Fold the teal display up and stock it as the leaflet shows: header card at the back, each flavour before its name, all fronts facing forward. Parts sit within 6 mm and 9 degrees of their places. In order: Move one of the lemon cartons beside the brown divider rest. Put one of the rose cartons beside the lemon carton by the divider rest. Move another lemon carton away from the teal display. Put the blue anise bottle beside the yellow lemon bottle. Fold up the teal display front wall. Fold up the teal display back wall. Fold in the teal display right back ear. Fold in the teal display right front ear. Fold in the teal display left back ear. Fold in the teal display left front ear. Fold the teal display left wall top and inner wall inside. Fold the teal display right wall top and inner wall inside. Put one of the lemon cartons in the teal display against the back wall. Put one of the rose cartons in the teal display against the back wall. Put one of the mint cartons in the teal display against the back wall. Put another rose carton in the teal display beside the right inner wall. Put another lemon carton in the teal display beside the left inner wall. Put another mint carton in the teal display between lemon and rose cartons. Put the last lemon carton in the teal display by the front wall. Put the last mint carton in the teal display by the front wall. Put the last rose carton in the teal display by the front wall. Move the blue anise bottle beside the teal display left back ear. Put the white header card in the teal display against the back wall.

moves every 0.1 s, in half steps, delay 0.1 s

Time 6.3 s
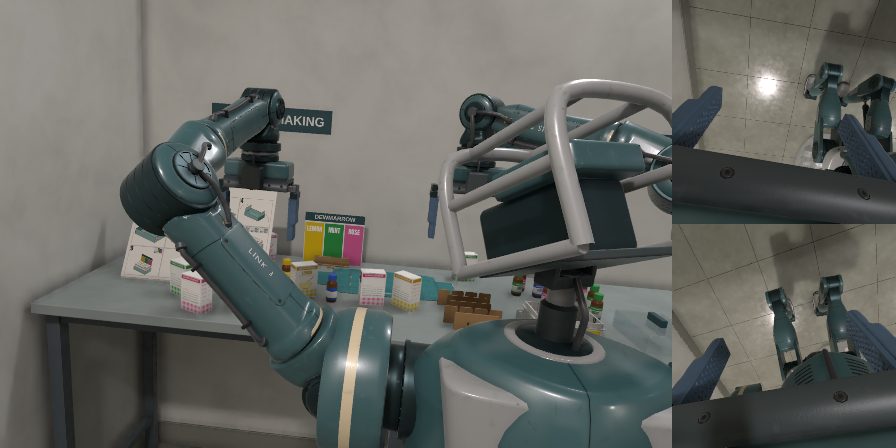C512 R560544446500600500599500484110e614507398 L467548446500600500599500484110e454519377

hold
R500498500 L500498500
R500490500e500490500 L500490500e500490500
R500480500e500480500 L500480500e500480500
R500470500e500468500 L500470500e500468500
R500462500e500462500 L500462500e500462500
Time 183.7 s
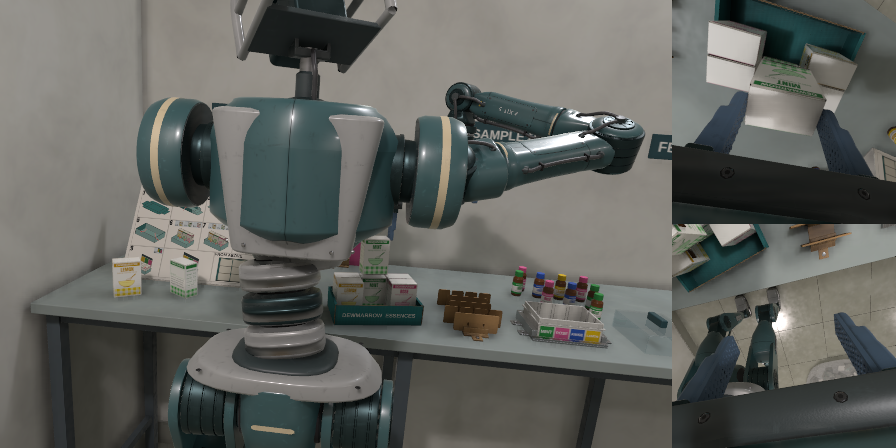C512 R566534501500600500600500491090e619498451 L531568536499600500401499485066e456512519

L500500503501500498500
hold
hold
L502506476502498501500
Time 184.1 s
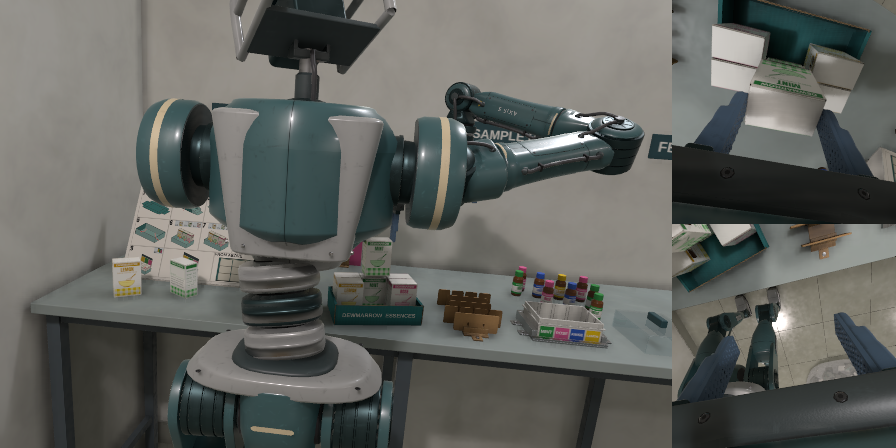C512 R566534501500600500600500491090e619498452 L531568536500600500401500487066e458512518

L503512453
L504530461
L502546489
L499560502
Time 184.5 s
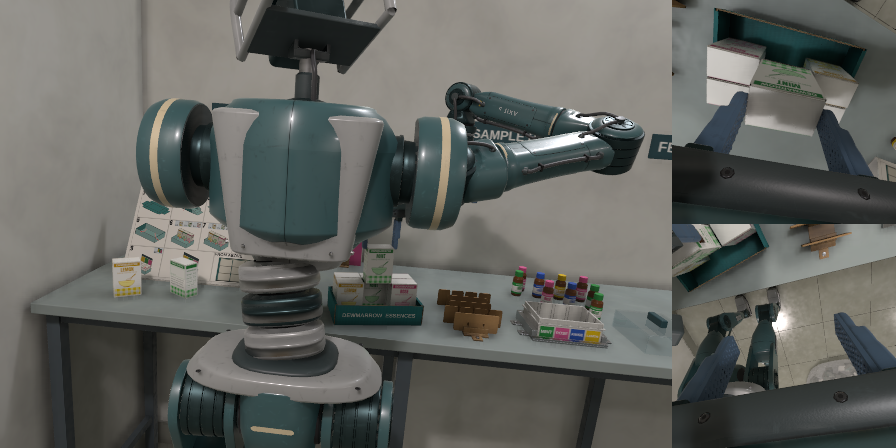C512 R566534501500600500600500491090e619498452 L532573530499600501401500486066e457514519

L499562504
L499564502
L500562503e510528495
L499552502
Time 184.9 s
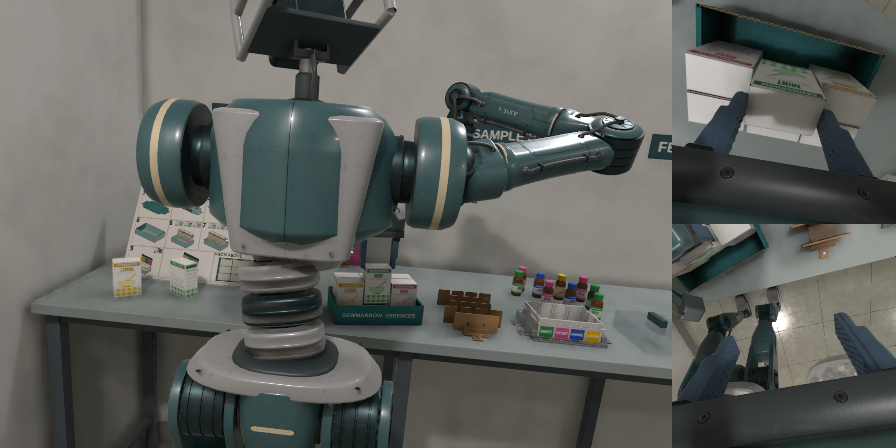C512 R566534501500600500600500491090e619498452 L532586531499600501401499486066e458521518

L499536502
L500520500500500500500
L500508500500500500512
L501500498
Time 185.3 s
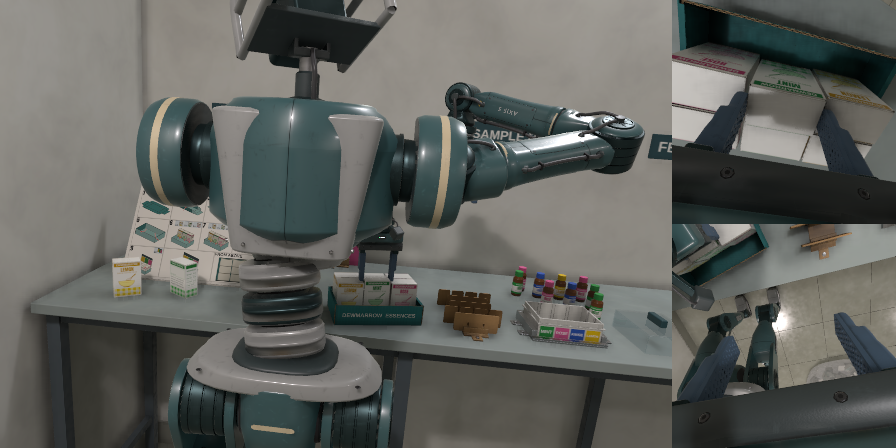C512 R566534501500600500600500491090e619498451 L532593531499600501401499486066e459525517

hold
L500498500
hold
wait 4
L492466501
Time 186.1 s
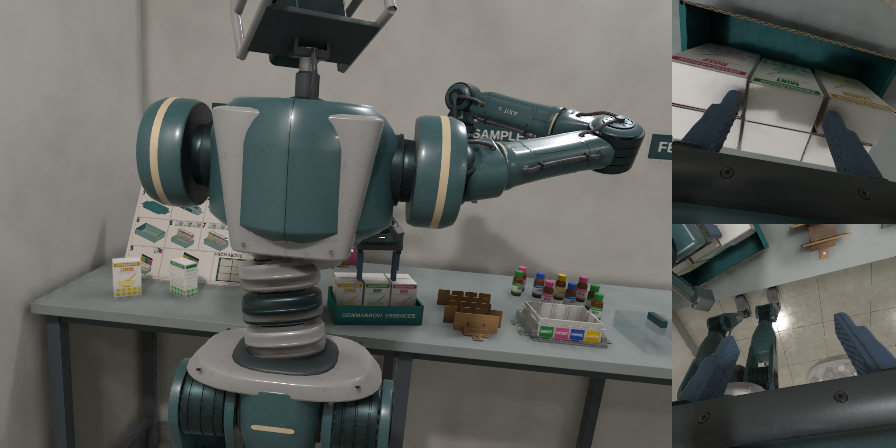C512 R566534501500600500600500491090e619498451 L532593531499600501401500486078e459525517

L477436502500498500519
L435444505500496500500
L393474505499494502500e392478528
L370494507499492502500e373482523
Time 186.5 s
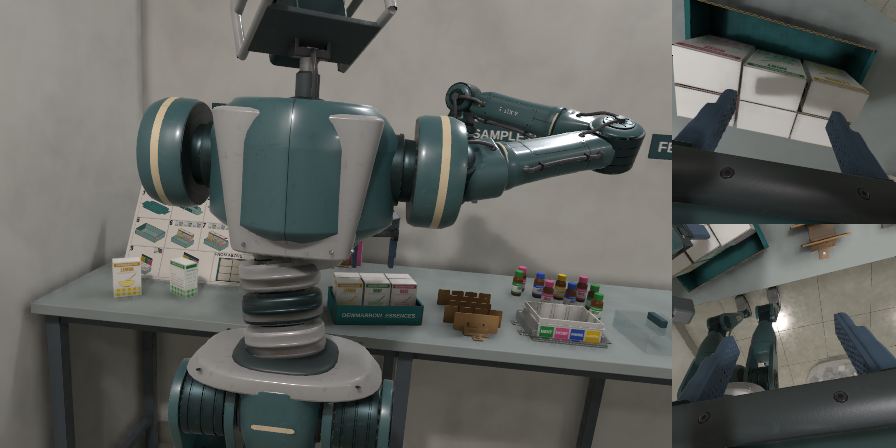C512 R566534501500600500600500491090e619498451 L526584531499600501401500484089e451520520

L366500506500492500500e369486512
L367502505500494500500
L366502506499494502500
L366502506499492502500
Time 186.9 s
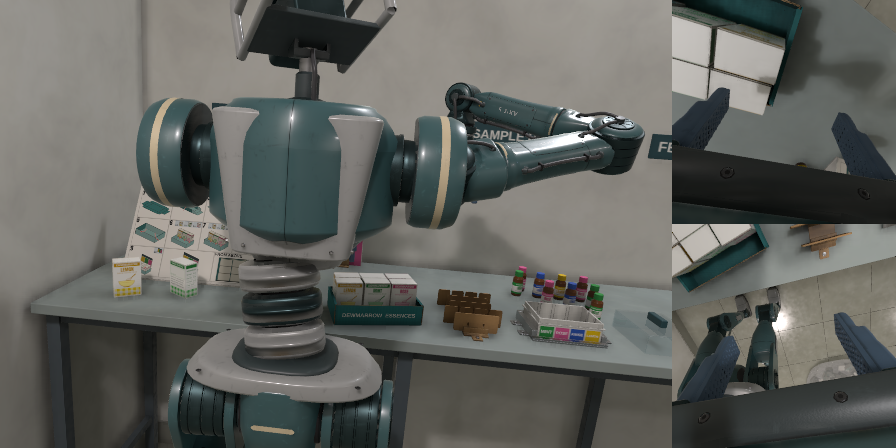C512 R566534501500600500600500491090e619498451 L498583533500600502402500479097e424518523

L366502506499492502500
L369502506499492502500e382488457
L369502506500492500500
L370502507500494500500
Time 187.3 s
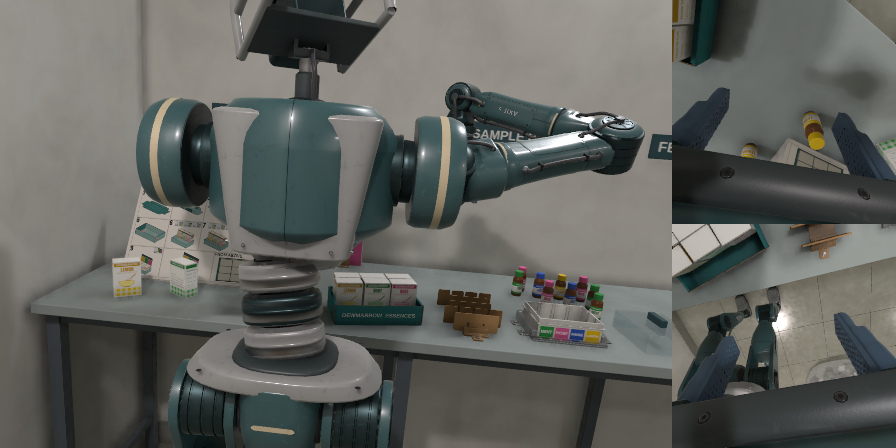C512 R566534501500600500600500491090e619498451 L470583535499600501403500474097e398517517

L367500507499494502500
L367500507499492502500
L369500509500492500500e419492420
L370502507500492500500e430490419
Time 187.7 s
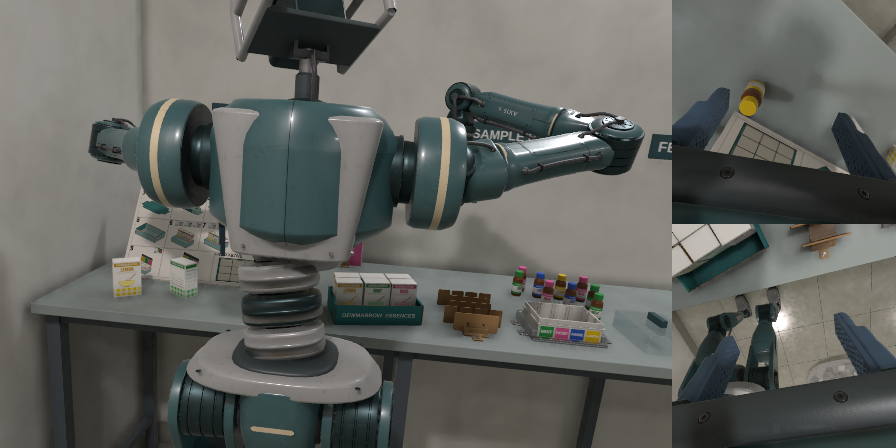C512 R566534501500600500600500491090e619498451 L443583536500600501405500469097e376516502

L369502509500492500500
L370502507500494500500
L369500509500494503500
L369500509500492503500
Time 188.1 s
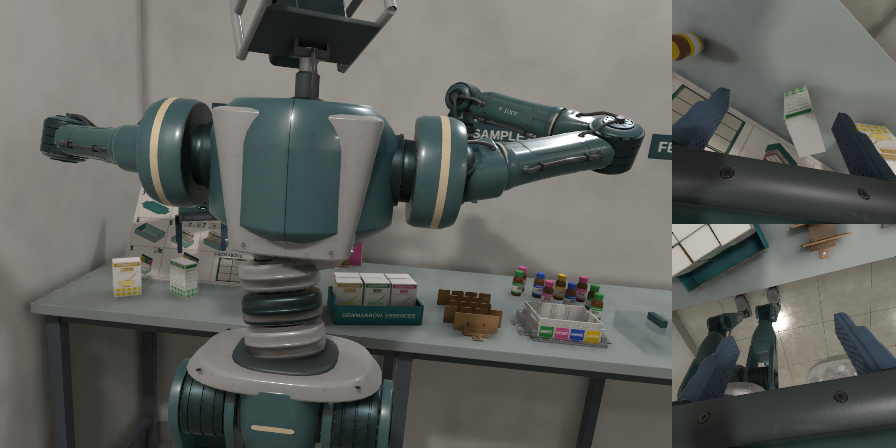C512 R566534501500600500600500491090e619498451 L415583538501600500407501464097e363515484

L370502507500492500500
L369502506500492500500
L370500507502492501500
L386500507502494501500
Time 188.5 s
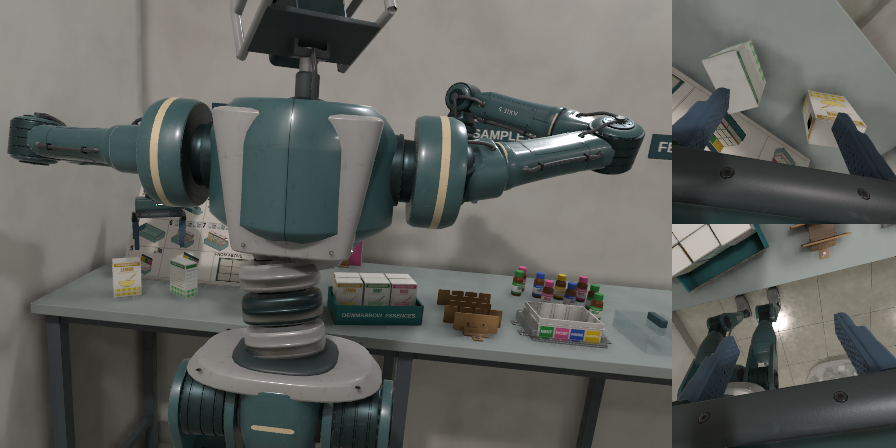C512 R566534501500600500600500491090e619498451 L387583539501600500409500459097e357515471

L407500507500496500500
L446500504
L482500500500498503500
L500500500
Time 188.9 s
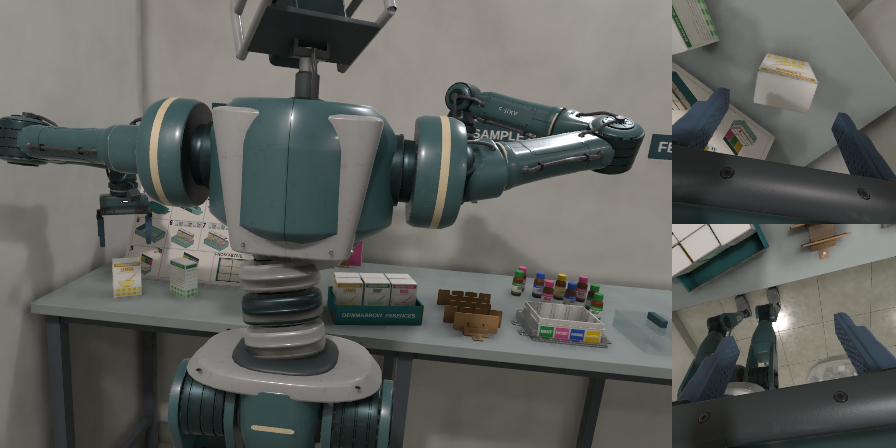C512 R566534501500600500600500491090e619498451 L368583540501600500410501456097e356516467

hold
hold
hold
L504530501498500499494
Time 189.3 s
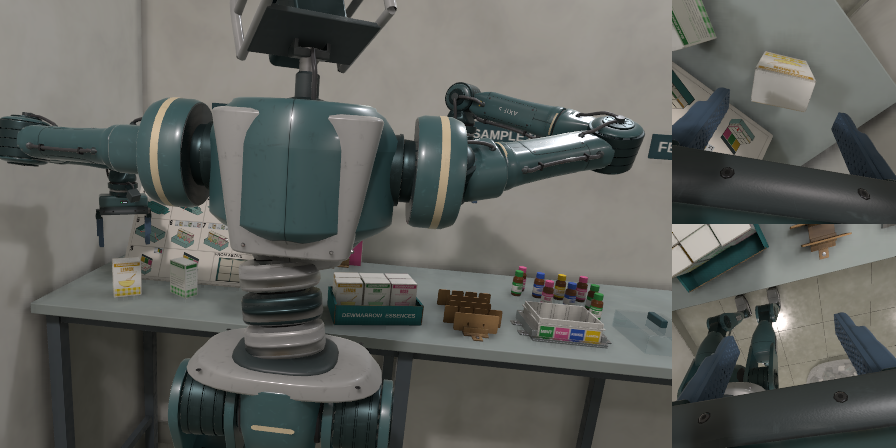C512 R566534501500600500600500491090e619498451 L368583540500600500411500455097e356516467

L507558501498500499490
L504570498
L501560498500500500477e502502513
L501538498
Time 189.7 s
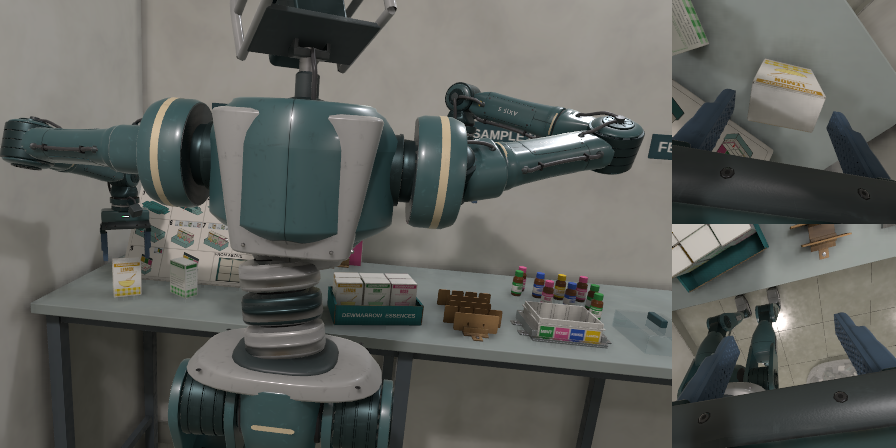C512 R566534501500600500600500491090e619498451 L369595540500600499411500455083e356517469

L502514501
hold
hold
hold
L500466500
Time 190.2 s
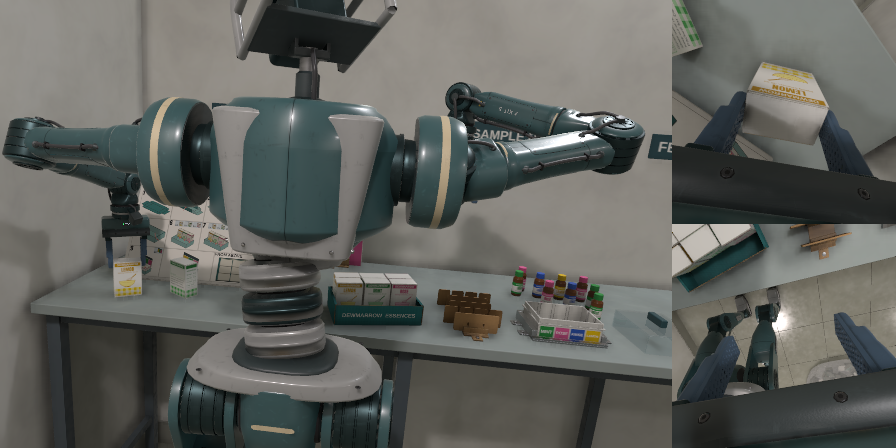C512 R566534501500600500600500491090e619498451 L369598541500600500411500455066e357517471

L500428500
L500394500
L506382500
L527384499500502500500
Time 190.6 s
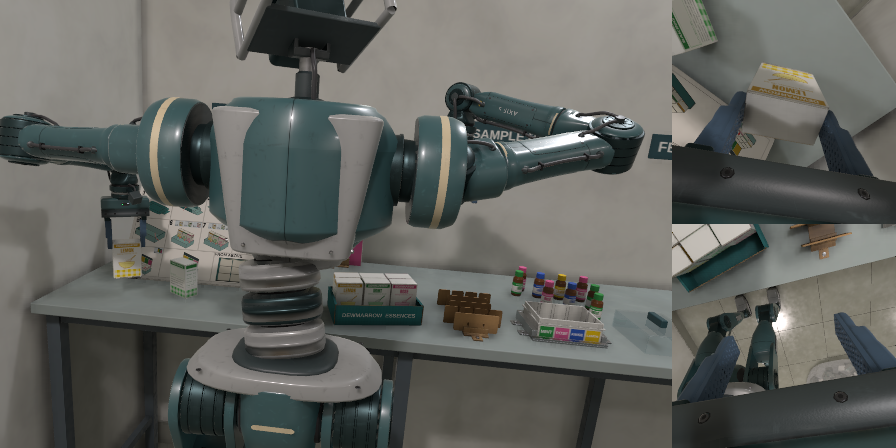C512 R566534501500600500600500491090e619498451 L369582540500600500411500455066e356515468

L555400497500504500500
L589440495500506500500
L614478493498508499500
L627498493498508499500e516490543
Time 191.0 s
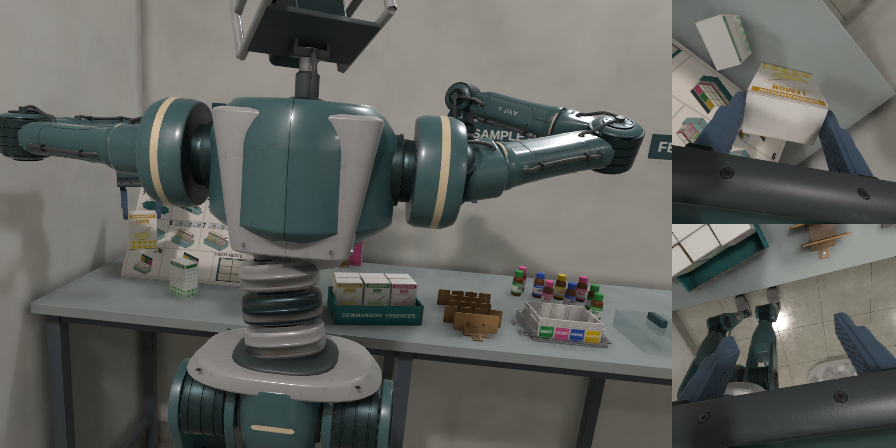C512 R566534501500600500600500491090e619498451 L383565539500600500409500458066e356513468

L630502493498508499500e520486551
L630502493500508500500
L628504491500508500500
L628502491498508499500
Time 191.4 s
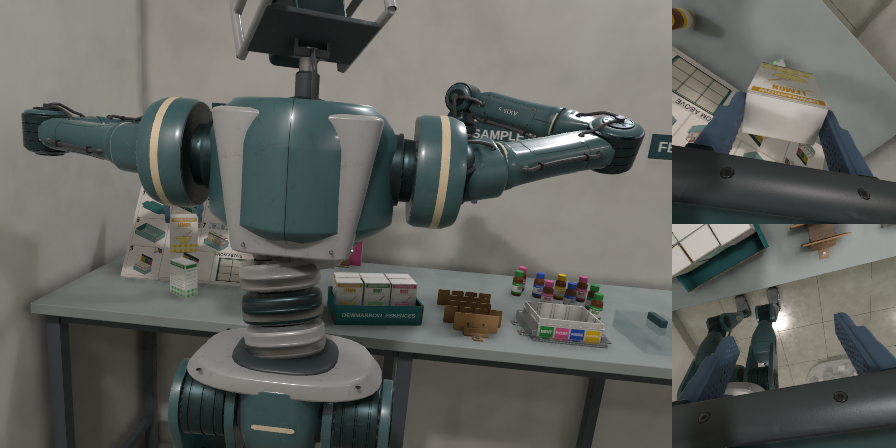C512 R566534501500600500600500491090e619498451 L410565538499600500407500463066e360511479

L628502491498508499500
L628502491498508499500e556490579
Re500504500 L627504490500508497500e566488580
L627502490501508498500e580490579
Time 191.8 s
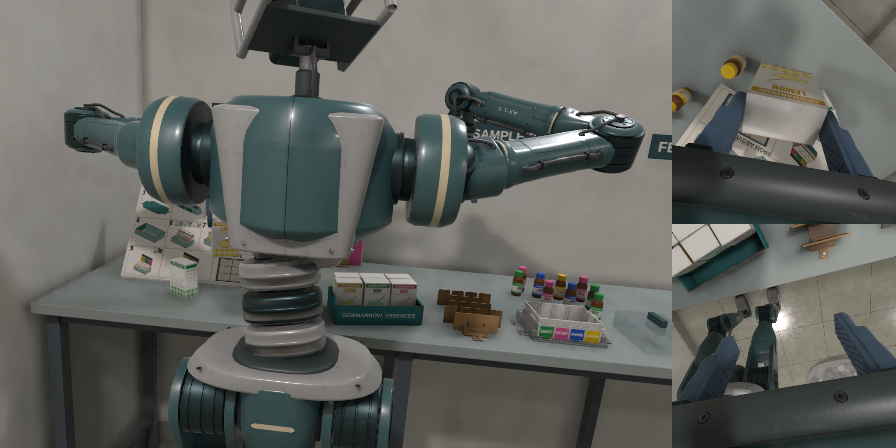C512 R566534501500600500600500491090e619498451 L437565536500600500405500469066e370510495

L627502493500508500500e585494576
L629500494498508499500e596496572
L628504491498508499500e603500564
L626502492501510498500e606500554
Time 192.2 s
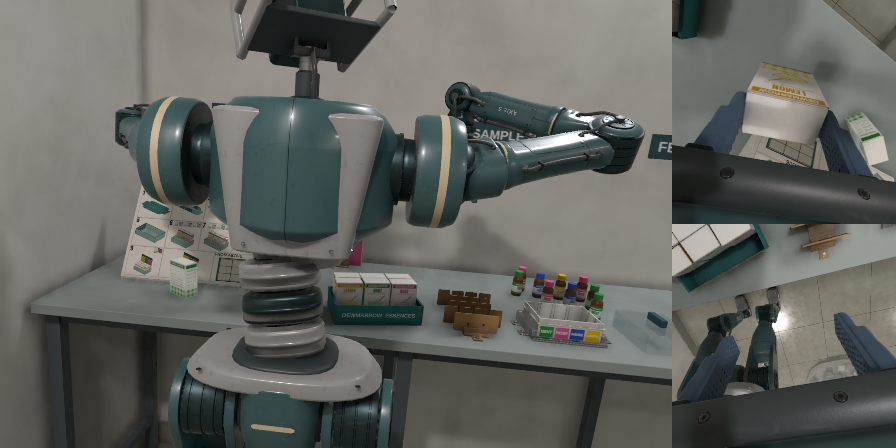C512 R566534501500600500600500491090e619498452 L464566534500600499403500475066e389508511

L627500493501510498500e611498545
L627502493501508498500e616500536
L627502493500508500500e624502527
L627502493500508500500e620502516
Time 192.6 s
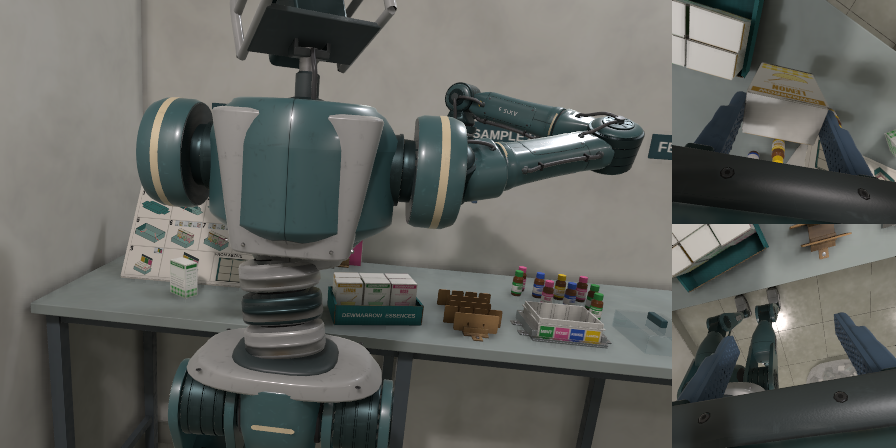C512 R566534501500600500600500491090e619498452 L491567532500600500402500481066e413508521

L624504493501508498500e621506506
L603516493501506498500e596512498
L573524494501504498500e568516495
L535520499e532510496
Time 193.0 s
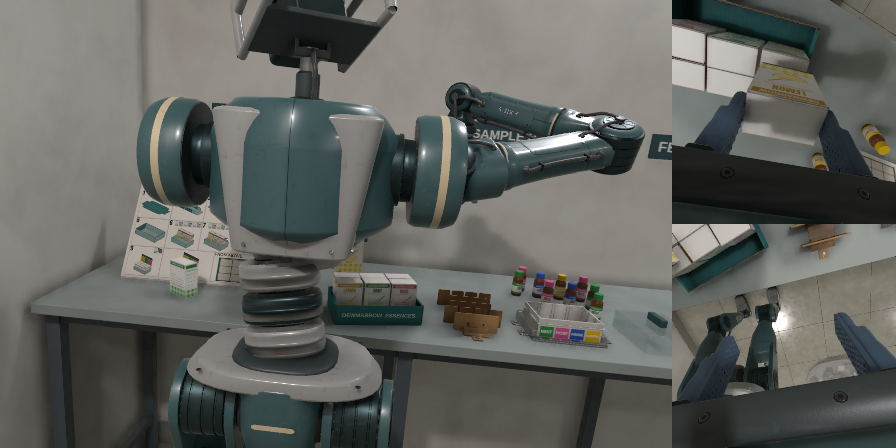C512 R566534501500600500600500491090e619498452 L515569531500600500401500486066e438509523

L511508502500502500500
hold
hold
L495502475500500497500
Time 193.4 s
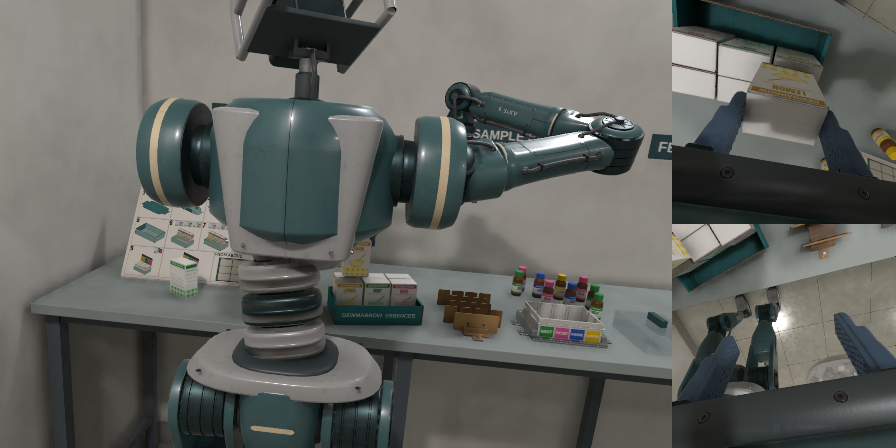C512 R566534501500600500600500491090e619498452 L518571531500600500401500487066e443511522

L492504448
L491504434
L491506440500498500500
L496522465
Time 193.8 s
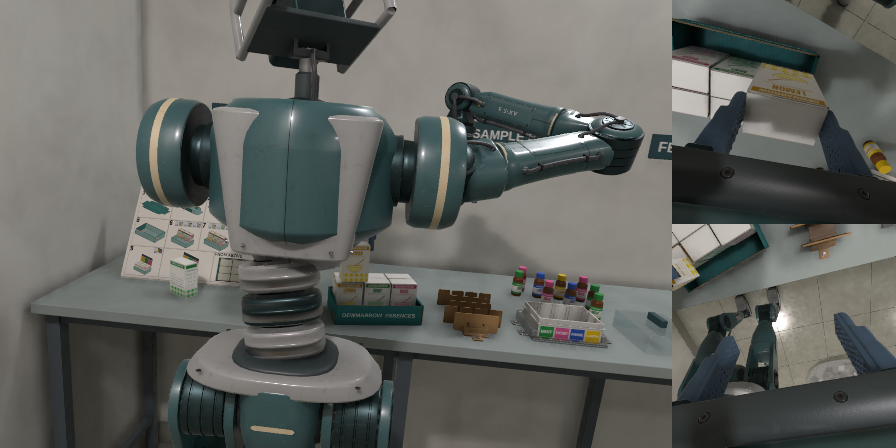C512 R566534501500600500600500491090e619498452 L516571522501600500401501487066e440511523

L499540492
L502550504
L503552508e508520499
L502554504
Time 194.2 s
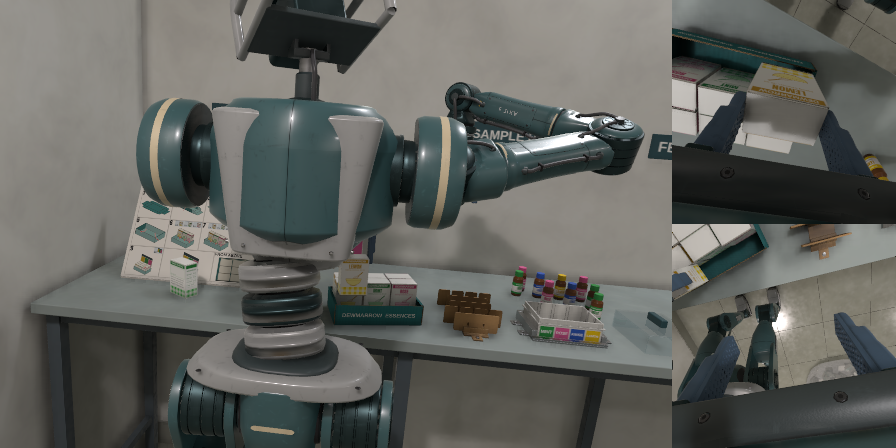C512 R566534501500600500600500491090e619498452 L516580518501600500401501486066e440515523

L500554500
L497554497
L495552496
L497544497
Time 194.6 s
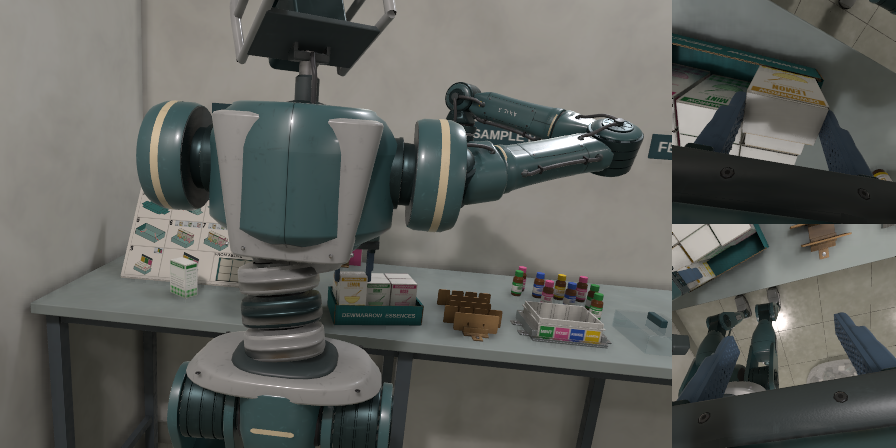C512 R566534501500600500600500491090e618499452 L516591519501600500401501486066e441520523

L498532499
L500518500
L501506498500500500512
hold
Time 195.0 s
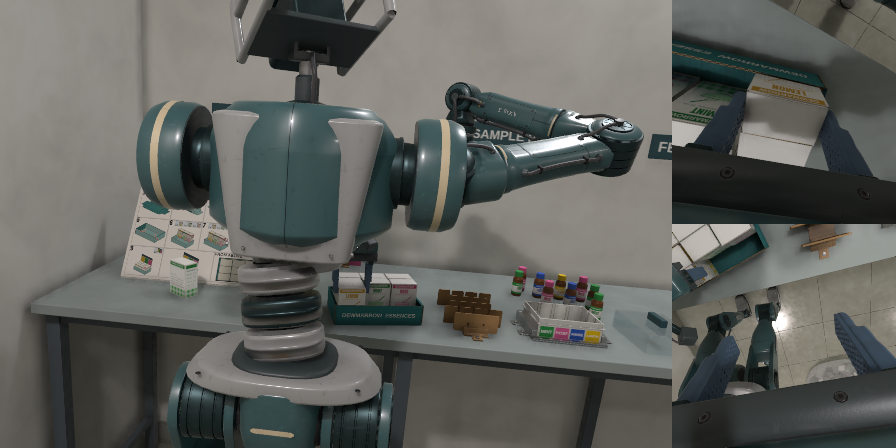C512 R566534501500600500600500491090e618499452 L515597518501600500401501486067e442524522

L500498500
hold
hold
hold
L499464502
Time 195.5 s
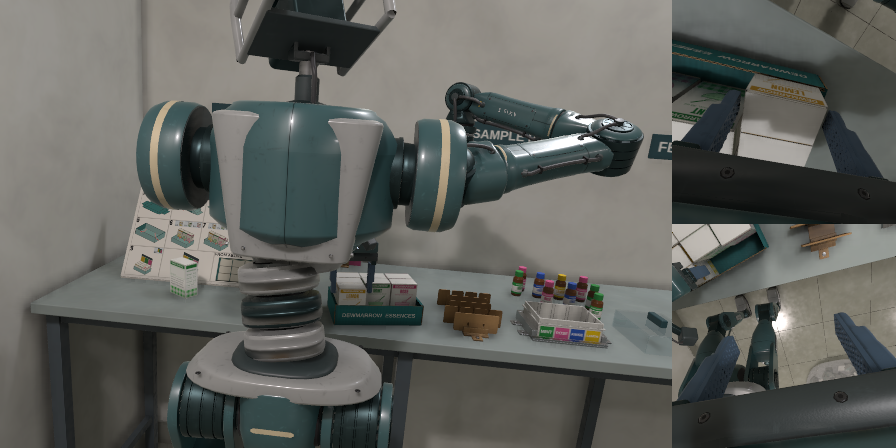C512 R566534501500600500600500491090e618499452 L516597518501600500401501486078e442524522

L492430503500494500519
L460426510500476500500
L423446519499454502500
L400472525499440502500e401474502
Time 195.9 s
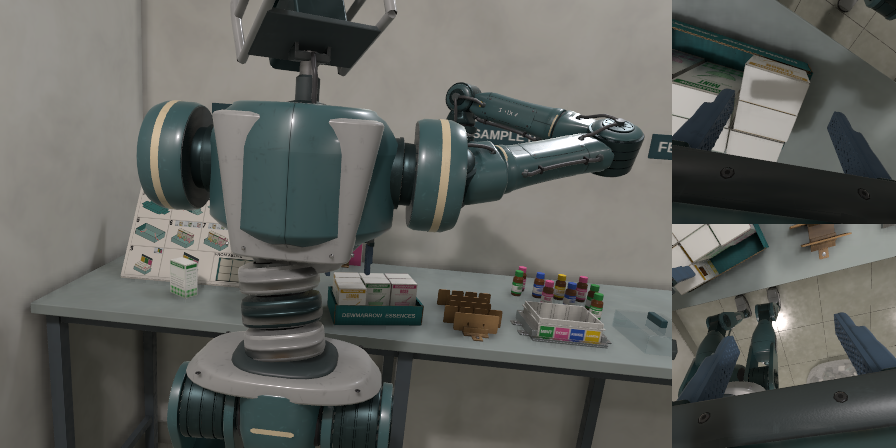C512 R566534501500600500600500491090e618499452 L510585520501600500403501475093e437519523

L393492527497434500500
L391502525499434502500
L390502527497434503500
L390502527497434503500
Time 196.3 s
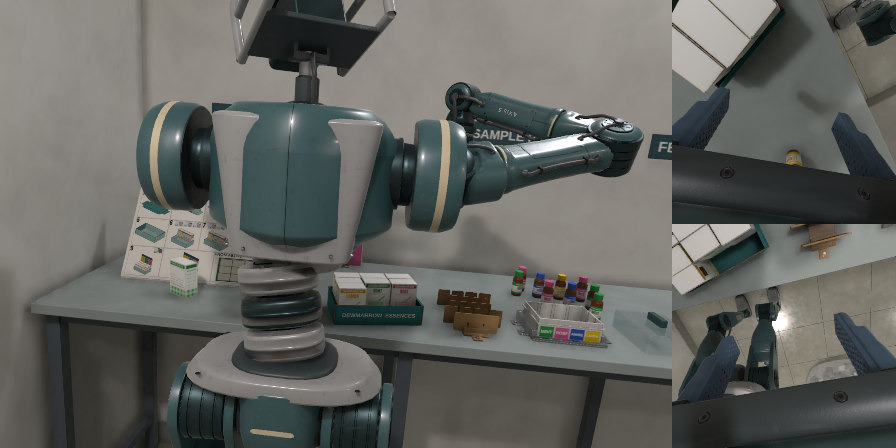C512 R566534501500600500600500491090e618499452 L488583525501600500425501433097e415516522

L392502528499434502500e401496462
L393504527499434502500e407492458
L393502527499434502500
L390502527499434502500
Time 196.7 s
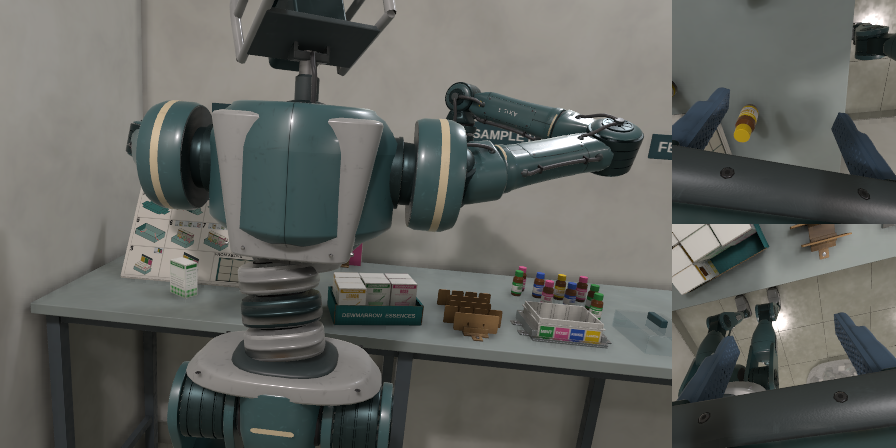C512 R566534501500600500600500491090e618499452 L465583531501600500465500406097e394515515

L390502527499434502500
L392502528499434502500
L392502528500434503500
L392502528500434503500e446496446
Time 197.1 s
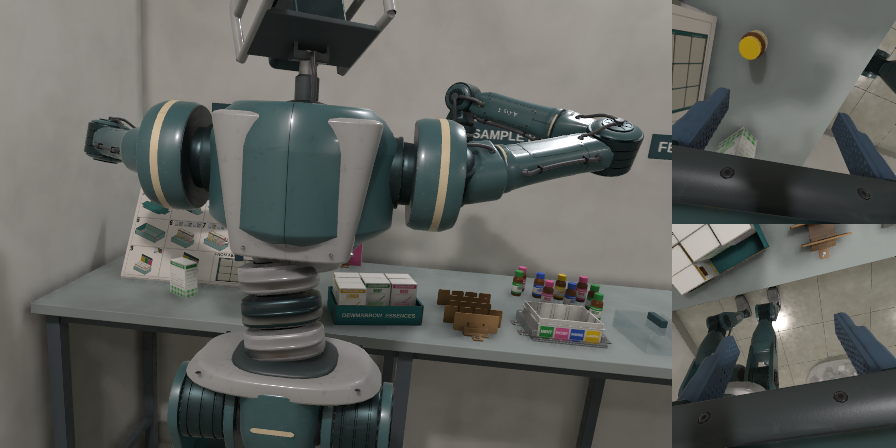C512 R566534501500600500600500491090e619499452 L441583537501600500514500401097e377515503

L392502528499434502500e453496447
L392502528499434502500e459500449
L393502527499434502500e467502453
L403500525499440502500e473500461
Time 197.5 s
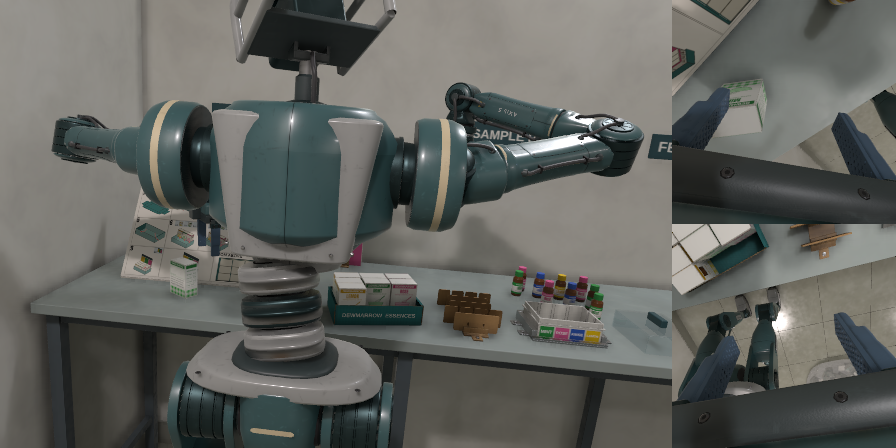C512 R566534501500600500600500491090e619499452 L418584543501600500559499419097e367515491

L416500521500450500500e481500470
L450502512500470500500e489500482
hold
L500500500
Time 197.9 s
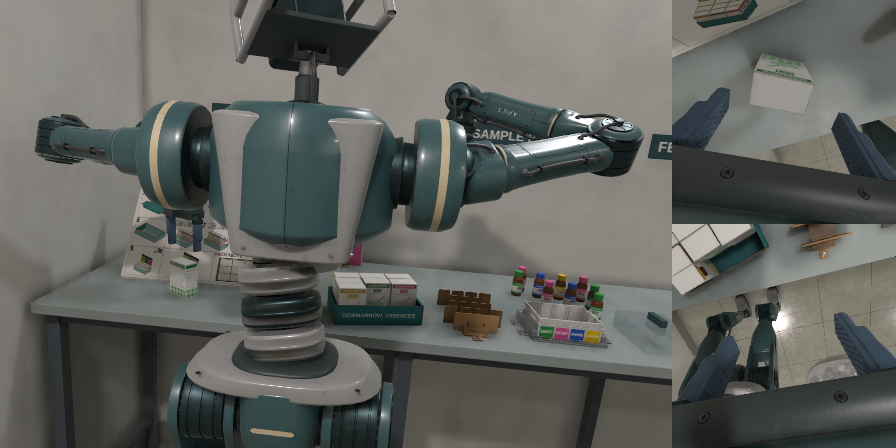C512 R566534501500600500600500491090e618499452 L404584546501600500580499440097e363515484

hold
hold
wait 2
L503500500
hold
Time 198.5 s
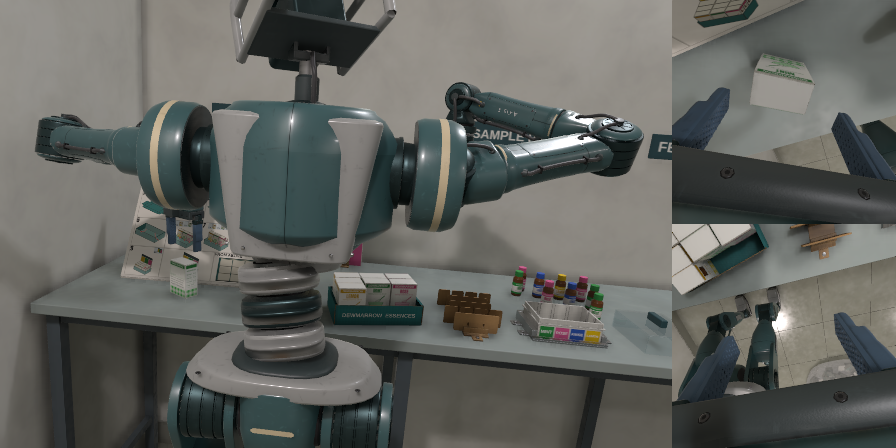C512 R566534501500600500600500491090e618499452 L404584546501600500580499440097e363515484

hold
hold
L494522500500500503494
L492544501500500503490
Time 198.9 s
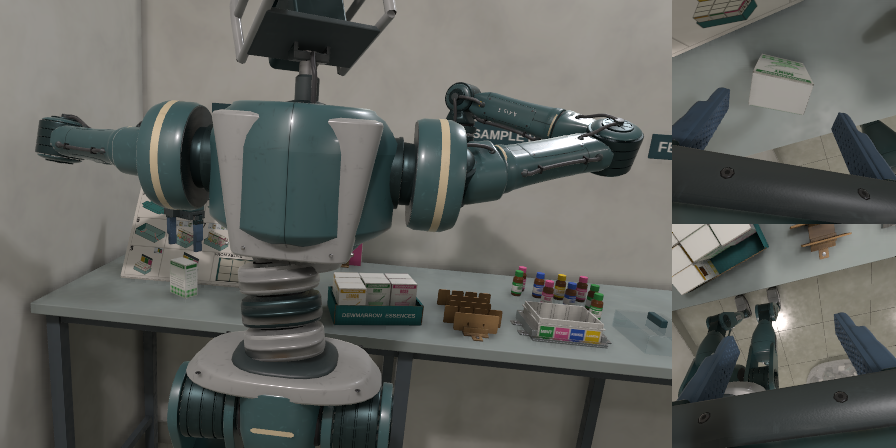C512 R566534501500600500600500491090e618499452 L405584546501600500580499440097e363515484

L493554502
L497548500500500500477
L500530500
L500512500
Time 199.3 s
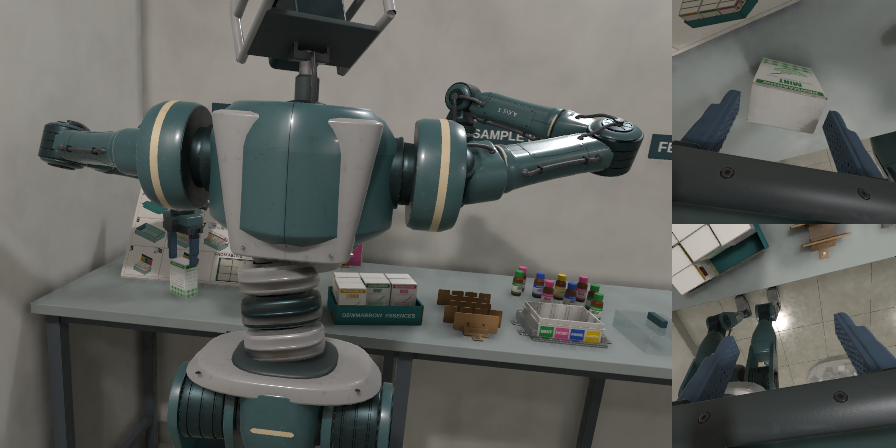C512 R566534501500600500600500491090e618499452 L403595546500600500580500440074e364518486

hold
hold
L500464500
L500424500
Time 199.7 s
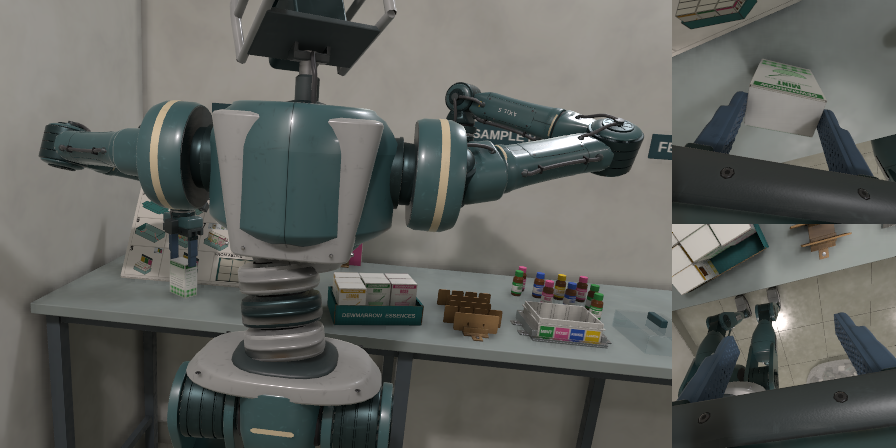C512 R566534501500600500600500491090e618499452 L403595546500600500580500440066e364519486

L502390501
L506380500500504500500e498464493
L528384492500518500500
L556406484500536500500
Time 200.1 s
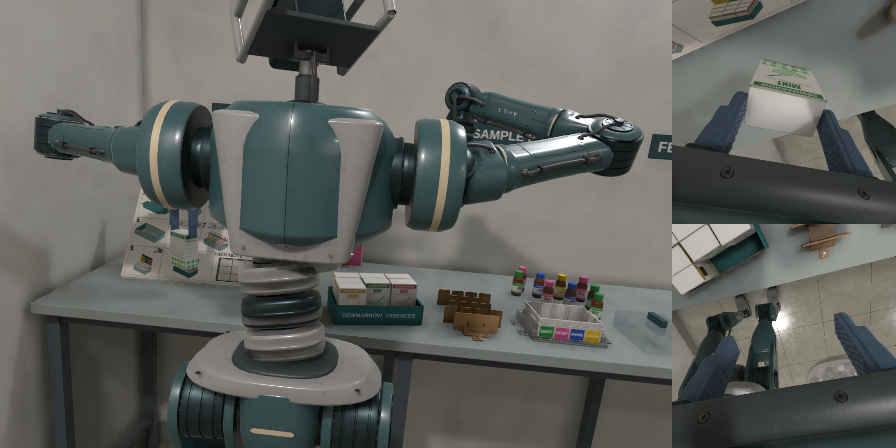C512 R566534501500600500600500491090e618499452 L404572546500600500579500438066e362513483

L579446475499552502500
L594480470499562502500
L601498468500568500500
L601504468500568497500e535490546
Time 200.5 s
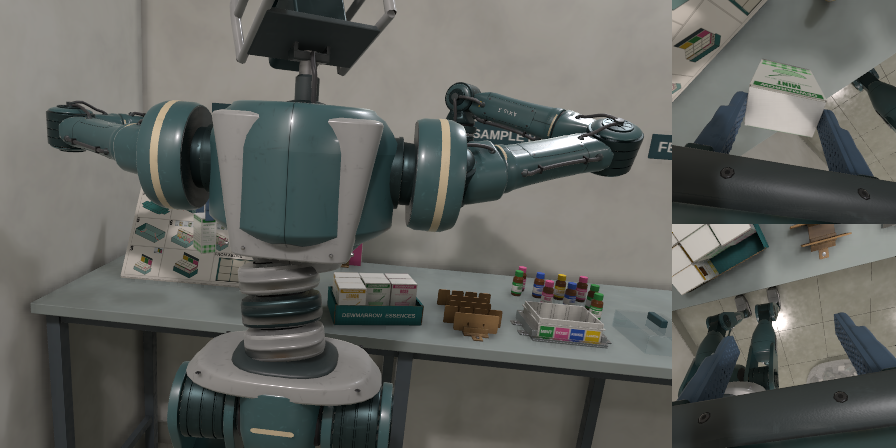C512 R566534501500600500600500491090e618499452 L421562541499600500549501413066e366509488

L601504468498568499500e541490551
L601502468498568499500e548490554
L601502468498568499500e551492554
L600504470501566498500e561492555
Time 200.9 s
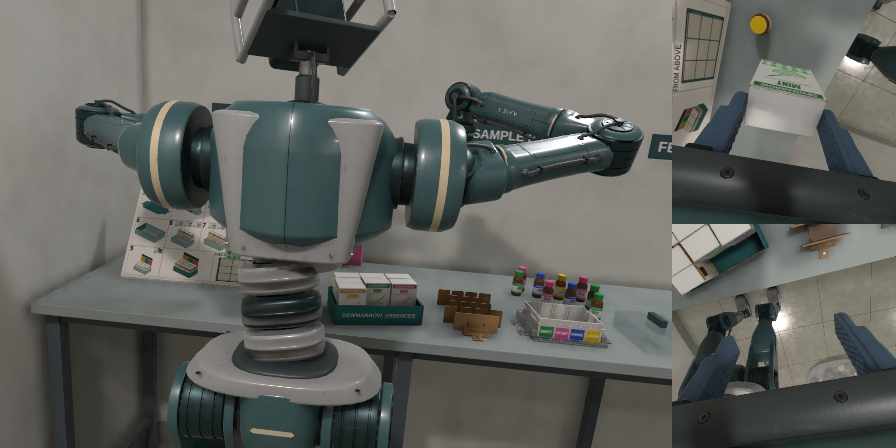C512 R566534501500600500600500491090e618499452 L443563534499600500501500400066e374507499

L601504468501566498500
L601502468500566497500
L601502468498568499500
L597502470498566499500
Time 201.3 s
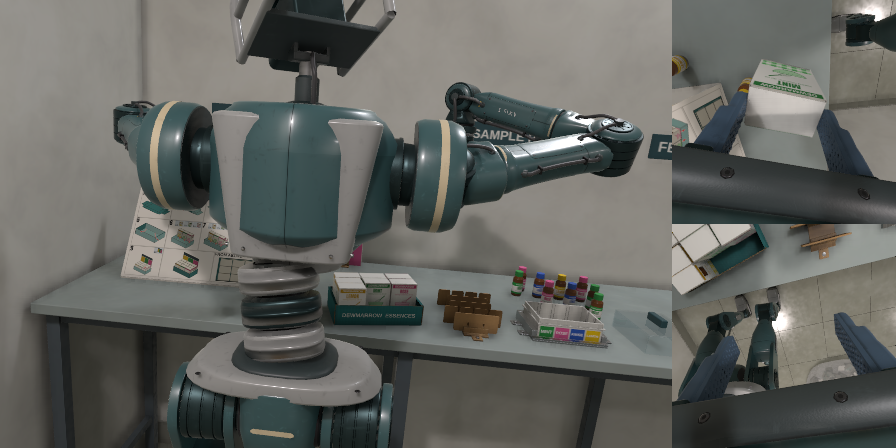C512 R566534501500600500600500491090e618499452 L461563528499600500459500409066e388506511

L590502472500560497500
L576502476500550497500e569496527
L544502485501530498500
L515500495
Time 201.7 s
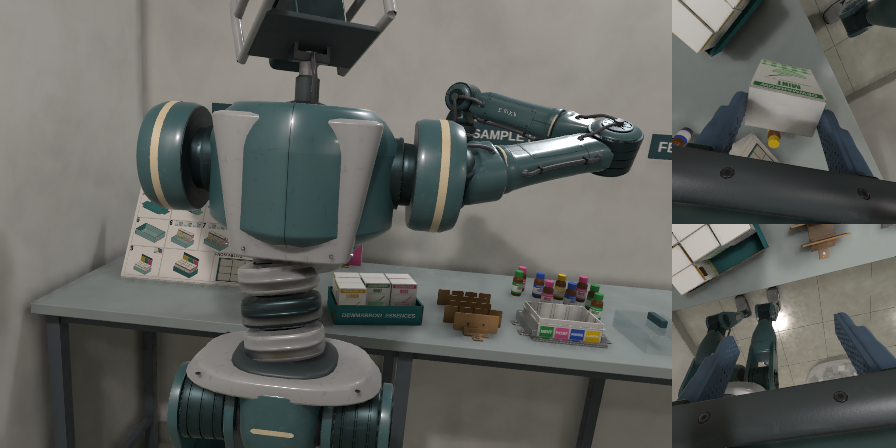C512 R566534501500600500600500491090e618499452 L482564522499600500422499437066e405507519

hold
hold
hold
hold
B501500497
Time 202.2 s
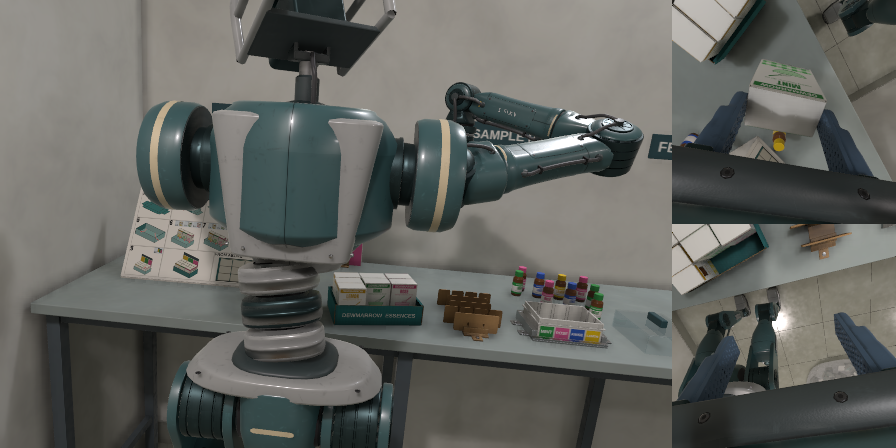C512 R566534501500600500600500491090e618499452 L482564521500600500421500438066e407506519

B504501487
B508502472
B513503456
L502500501 B517503444
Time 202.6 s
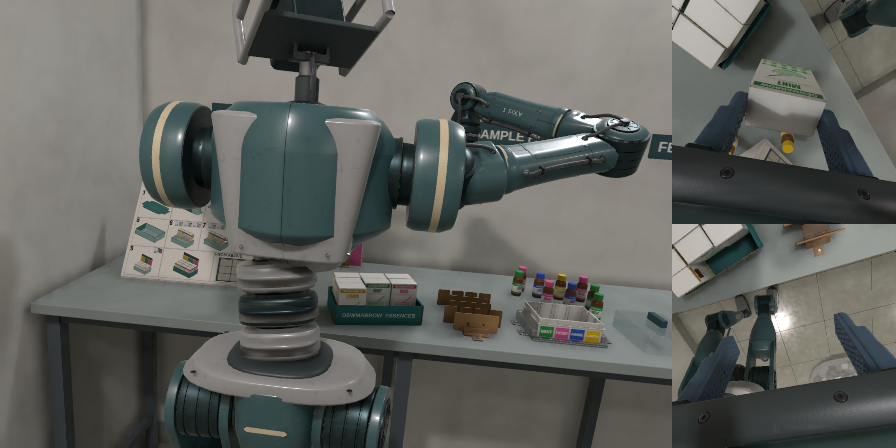C512 R568534500500600500599500487090e619499448 L485564523500600500419500441066e410506524

B519503435
B521504429
B522504425
B522504426
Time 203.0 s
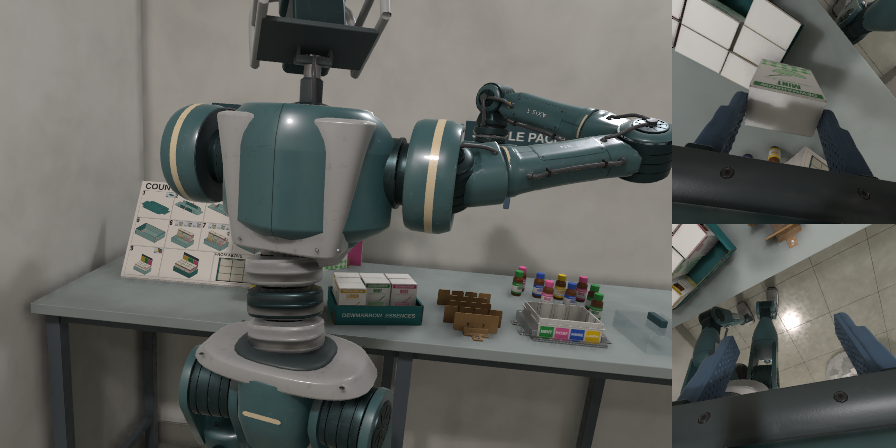C512 R581534490500600500594500467090e620499432 L505564530500600500408500460066e429506544

B521504430
B519504437
B516503446
B512502458
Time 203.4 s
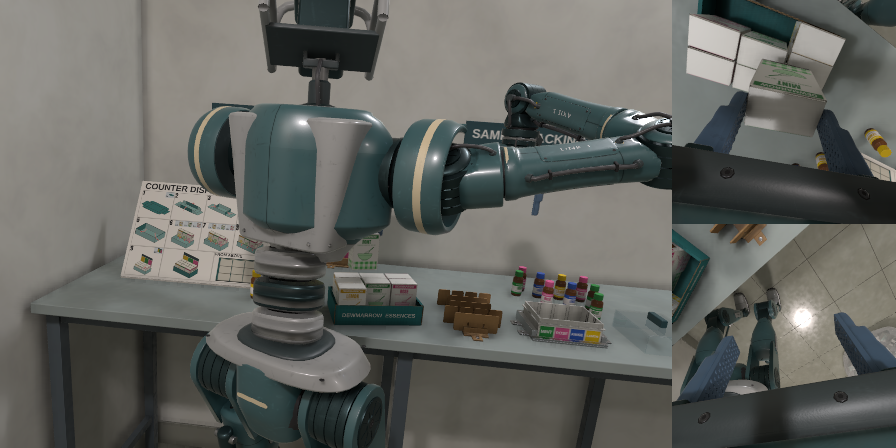C512 R591534479500600500586500449090e617499413 L524564533500600500402500479066e453506562

B507501473
B503501488
hold
hold
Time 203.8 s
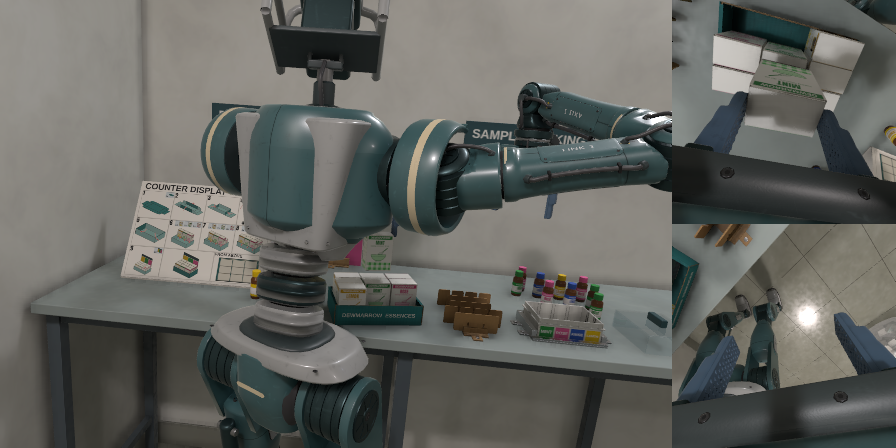C512 R594534474500600500582500443090e615499405 L531564533500600500401500485066e465506569

hold
hold
L508502475
L515504452
